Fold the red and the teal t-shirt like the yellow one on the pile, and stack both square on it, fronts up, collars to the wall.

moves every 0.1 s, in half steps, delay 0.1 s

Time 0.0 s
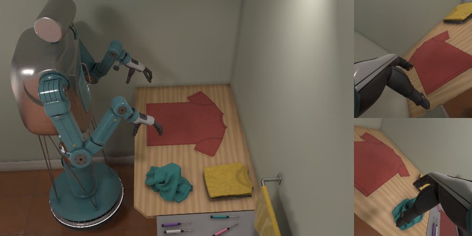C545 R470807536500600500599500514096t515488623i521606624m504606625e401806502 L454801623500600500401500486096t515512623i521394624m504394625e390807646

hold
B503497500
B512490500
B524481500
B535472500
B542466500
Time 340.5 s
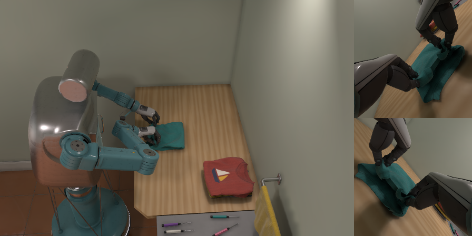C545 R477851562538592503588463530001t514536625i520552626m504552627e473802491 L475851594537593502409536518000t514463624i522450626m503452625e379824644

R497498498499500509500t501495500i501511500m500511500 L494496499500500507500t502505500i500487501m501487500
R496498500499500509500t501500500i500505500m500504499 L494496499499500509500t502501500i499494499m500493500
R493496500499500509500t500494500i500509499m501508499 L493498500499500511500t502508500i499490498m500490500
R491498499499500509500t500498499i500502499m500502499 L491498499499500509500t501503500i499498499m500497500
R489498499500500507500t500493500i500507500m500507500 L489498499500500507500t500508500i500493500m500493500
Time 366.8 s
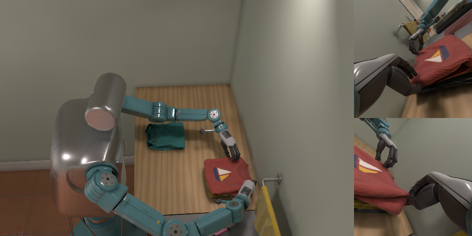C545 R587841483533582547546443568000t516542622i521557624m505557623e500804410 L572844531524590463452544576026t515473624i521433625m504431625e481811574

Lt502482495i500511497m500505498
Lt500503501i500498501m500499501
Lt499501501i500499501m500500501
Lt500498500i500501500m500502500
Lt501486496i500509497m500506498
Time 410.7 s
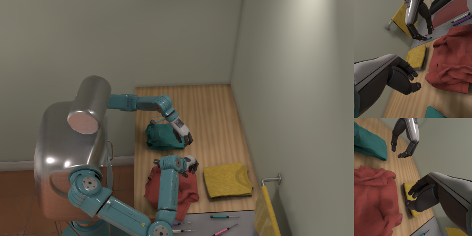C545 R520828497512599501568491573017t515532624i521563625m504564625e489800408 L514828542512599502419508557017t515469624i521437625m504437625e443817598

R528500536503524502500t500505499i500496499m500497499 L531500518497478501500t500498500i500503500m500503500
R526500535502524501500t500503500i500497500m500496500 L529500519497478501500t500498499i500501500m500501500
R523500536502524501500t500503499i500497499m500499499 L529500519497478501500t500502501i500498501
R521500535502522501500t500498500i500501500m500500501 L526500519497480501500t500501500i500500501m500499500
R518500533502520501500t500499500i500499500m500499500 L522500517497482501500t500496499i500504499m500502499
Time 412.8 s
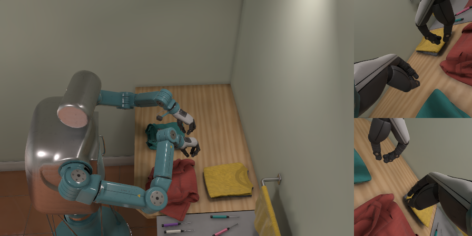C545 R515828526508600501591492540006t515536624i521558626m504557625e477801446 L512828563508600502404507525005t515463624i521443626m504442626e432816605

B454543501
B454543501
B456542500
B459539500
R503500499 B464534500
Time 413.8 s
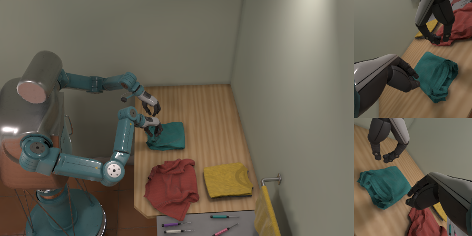C545 R476828554509600501591492540006t515536624i521558626m504557625e438801473 L472828590508600502403508525006t515464624i521443626m504442626e393816632

hold
hold
hold
hold
hold
R504508505i500499500 L505508503m500501500
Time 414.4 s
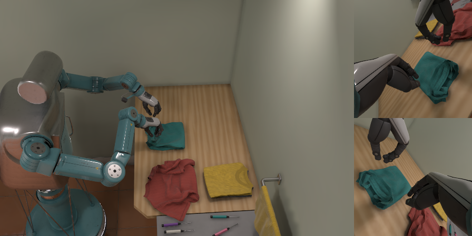C545 R477828554509600501591492540006t515536624i521558626m504557625e438801473 L473828590508600502403507525006t515464624i521443626m504442626e393816632

R508518509500502500500m500501501 L511518504500498500500i500501500
R513526514500504500500t500504499i500497499m500499500 L516526504t500499501
R514528515501504498500t500502500i500499500 L518528505499498497500m500501500
R516530516501504498500t500504499i500497499 L518530508499496497500t501496499i500503499m500502499
R518532517501504498500t500500501i500499500m500498500 L518532508498496499500t500496500i500504500m500503500
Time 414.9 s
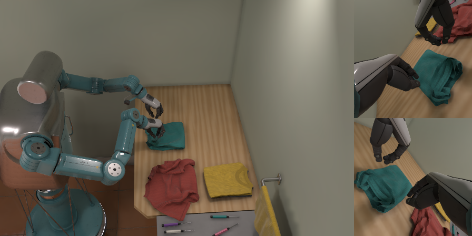C545 R480834557509600501592491538002t515539624i521555625m504556625e437803477 L477834591509600502403508523003t515463625i521444626m504444625e392818631

R517534519501506498500t500503500i500495500m500496500 L521534507t500494500i500505500m500505500
R517532519t500503500m500496500 L521534507499498497500t500496500i500504500
R515530518501504498500t500504500m500495500 L519532506499496497500t500496499i500504499m500502500
R515528513501504498500t500504499i500498499m500499500 L517530507t501491496i499507497m500503498
R514526512500504500500t501511497i499493498m500498499 L515526506t501495498i500505498m500501499
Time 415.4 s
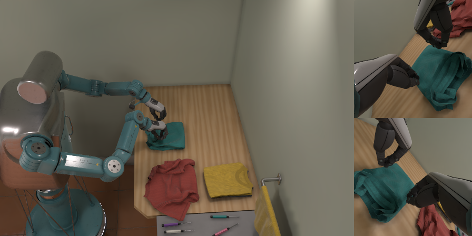C545 R484843562510599501594490534000t515541625i521552626m504551625e435805483 L482843593510600501403509520000t515458624i521449626m504449625e392820629

R512522511t501511496i499493497m500498498 L513522505498498499500
R505514507501502498500t500504499i500496499m500499500 L508512502t501496499i500504499
hold
R500500500
L500500500
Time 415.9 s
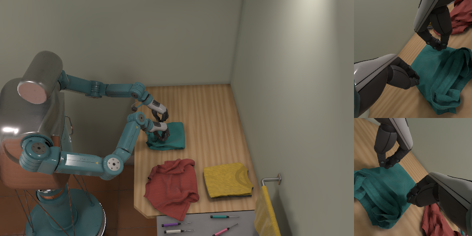C545 R486846563511599501594490532000t515542624i522552626m504551625e434806485 L484846594510599500402510519000t515458624i522449626m504449625e392821628

Li499503499
Ri499497499 Lt501496499
hold
hold
hold
hold
Li500503499
hold
hold
hold
hold
hold
Lt500497498
hold
Rt501503499
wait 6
Ri500497499 Lt501496499
hold
hold
R499508502499498502500 L498508499500502500500
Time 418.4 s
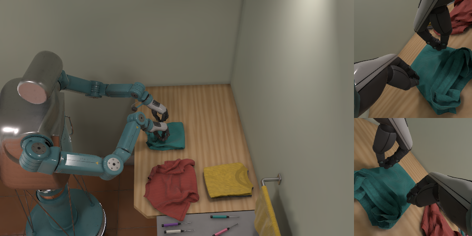C545 R486846563511599501594489532000t515542624i522552626m504551625e434806485 L484846594510599500402510519000t514458624i521449626m504449625e392821628

R496518502497496501500 L498516496502504501500
R494522503498496499500 L495522497502504501500
R494518503500496500500 L493518496501504498500
R492514502500496500500 L492516498501504498500
R491514499500496500500 L492514498500504500500
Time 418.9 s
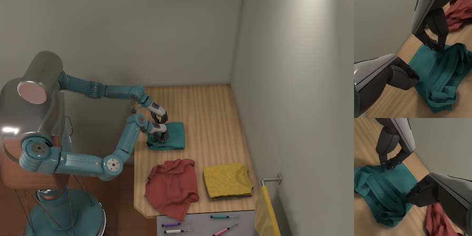C545 R484850564510599501593490535000t515542624i522552626m504551625e433807485 L482850593511599501403510523000t514458624i521449626m504449625e390822628

R490512501500496500500 L489510499500504500500
R488508500t501506497i499495498m500499499 L488508498
R484504500t501513495i499491496m500497498e500500496 L485506498
R482504499t502518492i499487494m501495497e501500494 L482504499t501493498i499505498m500501499
R482504499 L482502499t502487495i499509496m500504498
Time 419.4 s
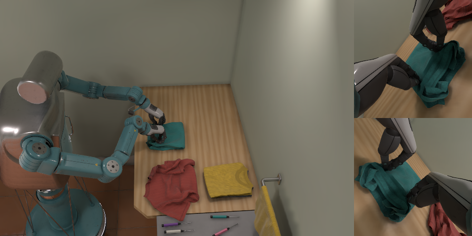C545 R481852564511599501592490537000t514544623i522551625m504550624e433808483 L479852593511599501404510525000t514458624i521449626m504449625e387823629

R480504498t503517494i498488495 L482504499t503481493i498513494m500505498
R482504499 L482506499t503482493
R482506499 L482506499
R483508497i496489495 L481506501m501504498
R483508497 L482506499i501513495
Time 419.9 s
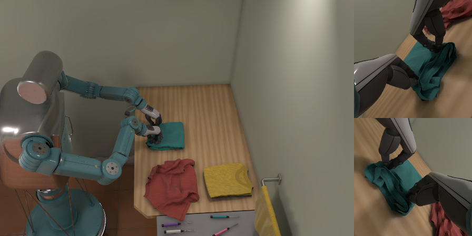C545 R476853563510599501592490537000t515546623i523550625m505550624e432811482 L474853593511599501404510525000t513456623i519449625m504450624e383825631

R482506499 L485506498
R484506500t503515493 L485508498
R484506500 L482506499
R482506499 L482506499
R480506498 L482504499
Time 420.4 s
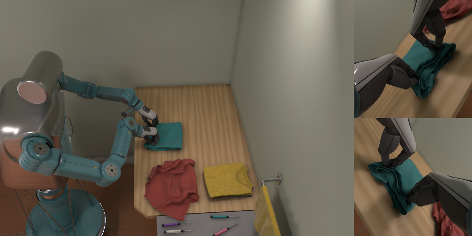C545 R472855563511599501592490537000t514546623i522551626m505551624e431813481 L470855592511599501404510525000t514455623i522450626m504450624e379826632

R482504499 L482504499
R482504499 L482504499
R484502500 L482504499
R489502499
hold
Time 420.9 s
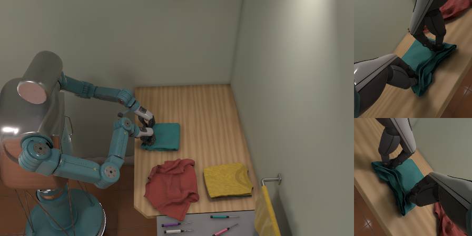C545 R467856563511599501592490537000t514546623i522551626m505551624e430814480 L465856592511599501404510525000t514455623i522450626m504450624e376826633

L500500500
hold
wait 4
R502492501499500502500 L502492501501498503500
R503484502 L501484503
R506486501500502504500 L503484502500496504500
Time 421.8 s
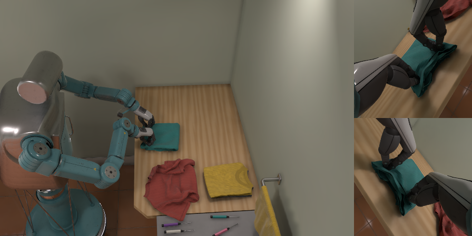C545 R468855563510600500592491537000t514546623i522551626m505551624e430813481 L466855592510600501403509524000t514455623i522450626m504450624e377826633

R508492502 L507490504
R512498502500500504500 L514496503500498504500
R516500504500500504500 L516502504499500506500
R514504503500500504500 L512506502
R508508502500500504500 L508510502500500504500
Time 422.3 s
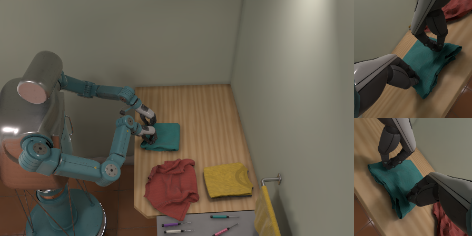C545 R470853564506600500593495536000t514546623i522551626m505551624e431812482 L468853593505600500403505522000t514455623i522450626m504450624e381825632

R504514500 L504514500
R503518499501500503500 L503516499501500503500
R500514500499500502500
R500504500 L502504501
hold
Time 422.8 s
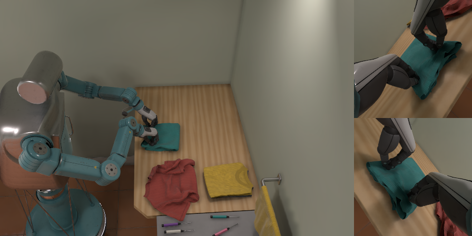C545 R471856564503600500593497536000t514546623i522551625m505551624e430813483 L469856593503600501403503522000t514455623i522450626m504450624e381825631

hold
hold
hold
R500502500
L500502500
hold
R500502500
hold
L500502500
R500502500
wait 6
R497502501 L496500500
R493502500 L491502499
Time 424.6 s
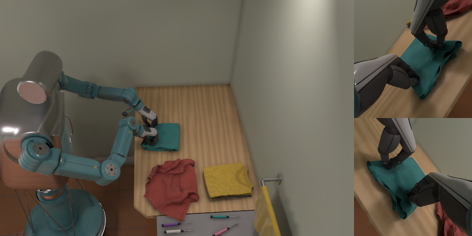C545 R471857564503600500593497536000t514546623i522551625m505551624e430813483 L469857593503600501403503522000t514455623i522450626m504450624e381825631

R488502500 L488502500
R485502498 L487502499
R485502498 L485502498
R485504498 L484502500
R482504499 L482502499
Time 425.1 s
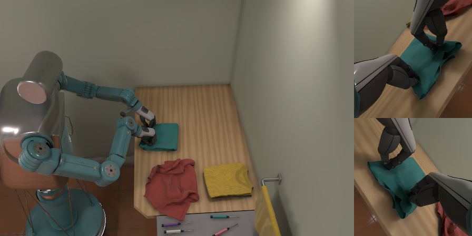C545 R468857563504600500593497536000t514546623i522551626m505551624e429814482 L466857593504600501403503522000t514455623i522450626m504450624e378826632

R482502499 L482502499
R482502499 L482502499
R480502498 L480502498
R480502498 L480504498
R480504498 L480502498
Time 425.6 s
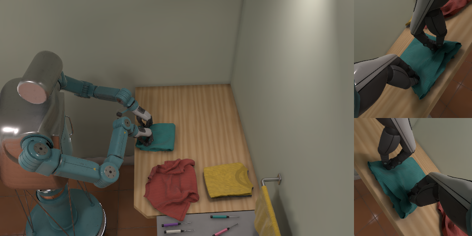C545 R463857563504600500593497537000t514546623i522551626m505551624e428816481 L461857592503600501403503522000t514455623i522450626m504450624e374826634

R480504498 L479502500
R479502497 L479502500
R479504497 L479502500
R480504498 L480502498
R482502499 L480502498
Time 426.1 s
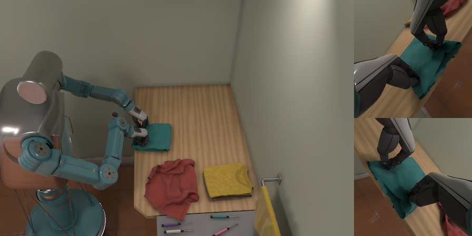C545 R458857563504600500593497536000t514546623i522551626m505551624e427817481 L455857592504600501403503522000t514455623i522450626m504450624e370826636

R482502499 L482502499
R482504499 L482502499
R482504499 L482502499
R482502499 L485502498
R485502498 L487502499
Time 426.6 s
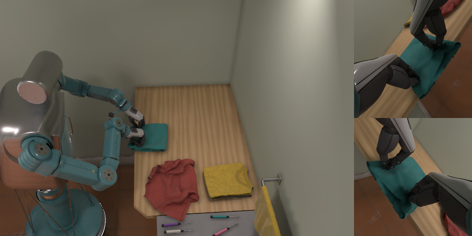C545 R453857562504600500593497536000t514546623i522551626m505551624e426819480 L451857592504600501403503522000t514455623i522450626m504450624e367826637

R487504499 L487502499
R488504500 L489502499
L494502499
hold
hold
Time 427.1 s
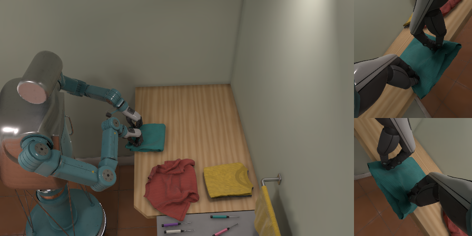C545 R451857562504600500593497536000t514546623i522551626m505551624e425820480 L448857591503600501403503522000t514455623i522450625m504450624e365826637

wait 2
R497496501501500498500 L499496502498500499500
R496490500t503511496i498491496m500497499 L499488502499500497500t503488496i498509496m500503499
R496486500500500496500t502499499i499500498m499503500 L497484501501500494500t502500499i499499499m500496500
R496484500501500494500t501494501i500502500m499503501 L498484499501500494500t501504501i500497500m500496501
R496486500501500494500t501488501i500508500m500509501 L498486499499500495500t501510501i500492500m500491501
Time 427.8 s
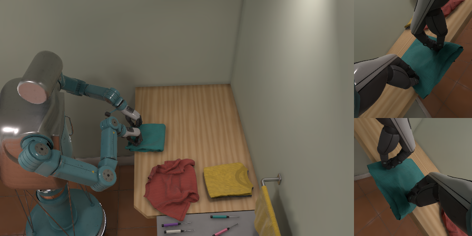C545 R450854562507600500593494536000t514544623i521553625m504552625e425819480 L448855592507600501403506522000t514457623i521447625m504447625e364825638

R497488498501500494500t501494501i500503500m500504500 L498486499499500495500t501505501i500497500m500497501
R496490500501500494500t501491501i500507500m500507500 L497488501500500493500t501509501i500493500m500493500
R496490500501500491500t500497500i500502500m500502500 L497492501501500489500t501502500i500498500m500499500
R493490500501500489500t500492500i500507500m500507500 L496494500501500489500t500507500i500493500m500493500
R493492500501500487500t500498500i500502500m500502500 L494492499501500487500t500502500i500498500m500499500
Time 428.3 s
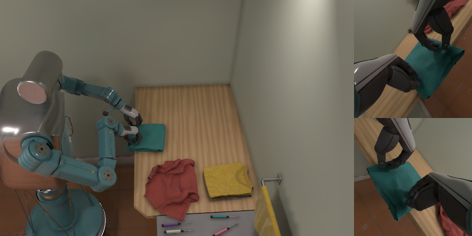C545 R449851562514599502592486536012t515533624i521560625m504560625e425820480 L447852592514599501403513522010t515466624i521440625m504440626e361825639

R492494498501500487500t500493500i500507500m500507500 L493492500501498487500t500507500i500494500m500494500
R491494499501500487500t500498500i500503500m500502500 L491494499501500487500t500502500i500499500m500499500
R491494499501500487500t500493500i500508500m500507500 L491494499501500487500t500507500i500493500m500493500
R491494499501500487500t500498500i500502500m500502500 L491494499501500487500t500501500i500498500m500498500
R489494499501500487500t500493500i500506500m500507500 L491494499501500487500t500506500i500493500m500493500
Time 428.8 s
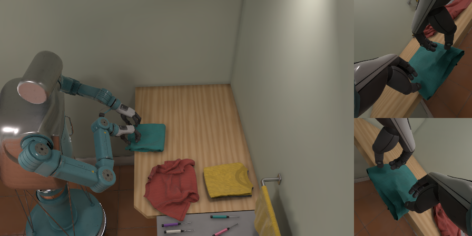C545 R447850562526597502590475536027t515526624i521568625m504568625e424820480 L446850592526597502406525522024t515473625i521433625m504433625e354825640

R489494499501500487500t500498500i500501500m500502500 L489496499502500488500t500501500i500499500m500499500
R488496500501500487500t500493500i500507500m500507500e502498504 L488496500502500488500t500507500i500494500m500494500
R490496501501500489500t500498500i500502500m500502500 L488496500501500487500t500502500i500499500m500499500
R491496499500500488500t501493500i500507500m500507500 L489496499501500487500t500507500i500494500m500494500
R489496499501500487500t501498500i500502500m500501500 L489498499501500487500t500501500i500499500m500499500
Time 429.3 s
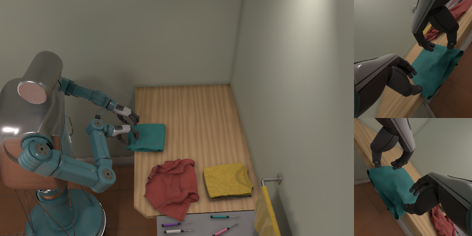C545 R445848562537593503586465536038t515521624i521574625m504574625e424821480 L443848591537593503409536523034t515478625i521429626m504429626e346826639

R489498499501500487500t500493500i500507500m500506500 L489498499501500487500t500507500i500494500m500494500
R489500499501500487500t500498500i500501500m500501500 L489498499501500487500t500501500i500499500m500499500
R491500499501500487500t500493500i500506500m500507500 L489500499501500487500t501507500i500494500m500494500
R491500499501500487500t500498500i500501500m500502500 L489502499501500487500t501501500i500499500m500499500
R491502499502500485500t500493500i500507500m500507500 L491502499501500487500t500506500i500494500m500494500
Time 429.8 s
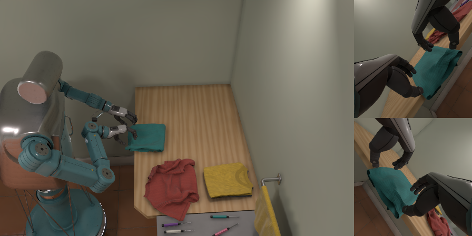C545 R443848561548588504581454536052t515514624i521580625m504581625e423822481 L441848591548587503414546523046t515484625i521423626m504423626e338826637

R491504499502500485500t500498500i500502500m500501500 L493502500502500485500t500501500i500499500m500499500
R493506500501502482500t500493500i500507500m500506500 L493506500501500482500t500507500i500493500m500493500
R494508499501502482500t500498500i500501500m500501500 L491508499501500482500t500502500i500499500m500499500
R491510499501500482500t500493500i500507500m500507500e482516499 L491510499501500482500t500507500i500494500m500494500
R491512499501500482500t500498500i500502500m500502500e477522496 L491512499501500482500t500502500i500499500m500499500
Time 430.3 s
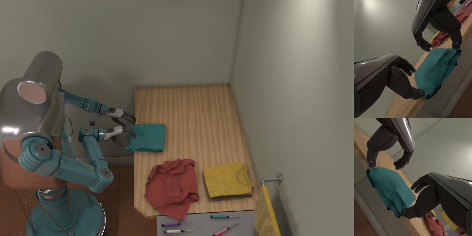C545 R441849561561579505573441534063t515508624i521586626m504586625e420824482 L439849591561579504422559524056t515489625i521418626m504418626e327828630

R491514499501500482500t500494500i500505500m500506500e476522498 L493514500502498480500t500507500i500493500m500493500
R493516500501500482500t500498500i500502500m500502500e478518499 L494516499502498480500t500502500i500498500m500498500
R494518499501500482500t500496500i500504500m500504500e478518499 L494518499501500482500t500507500i500493500m500493500
R492520498501500482500e478518499 L491520499501500482500t500503500i500497500m500497500
R493520500501500482500t500497500i500503500m500503500e478518499 L493520500501500482500t500506500i500494500m500494500
